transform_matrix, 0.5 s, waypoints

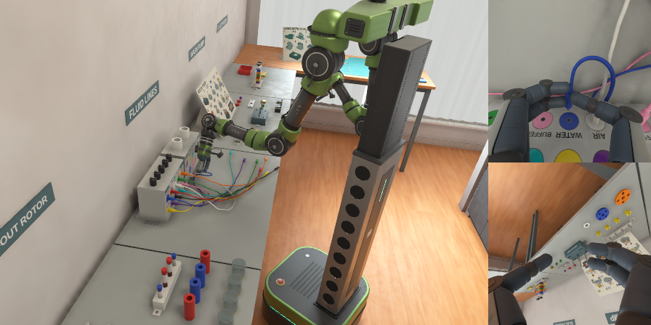R 399 -338 1087, 47 6 -88, 17 97 16, 47, tips 0 -33 130, 12 32 131, -12 31 130. L 523 364 893, 8 4 -100, -46 89 0, 2, tips 0 9 125, 12 -8 131, -12 -11 130. Base. Camera -547 1418 1895, 52 -67 -53, -76 -65 7
right matrix: -0.868 0.167 0.468 0.399 0.220 0.974 0.060 -0.338 -0.446 0.156 -0.881 1.087; gripper: 0.047; thumb: 0.000 -0.033 0.130; index: 0.012 0.032 0.131; middle: -0.012 0.031 0.130
left matrix: -0.884 -0.461 0.079 0.523 -0.460 0.887 0.039 0.364 -0.088 -0.002 -0.996 0.893; gripper: 0.002; thumb: 0.000 0.009 0.125; index: 0.012 -0.008 0.131; middle: -0.012 -0.011 0.130
base: 0.000 0.000 0.000

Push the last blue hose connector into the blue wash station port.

right matrix: -0.867 0.167 0.469 0.398 0.221 0.974 0.060 -0.338 -0.446 0.156 -0.881 1.087; thumb: 0.000 -0.033 0.129; middle: -0.012 0.032 0.130
left matrix: -0.881 -0.466 0.079 0.524 -0.465 0.885 0.040 0.364 -0.088 -0.002 -0.996 0.892; gripper: 0.000; thumb: 0.000 -0.009 0.112; index: 0.012 0.010 0.118; middle: -0.012 0.007 0.118
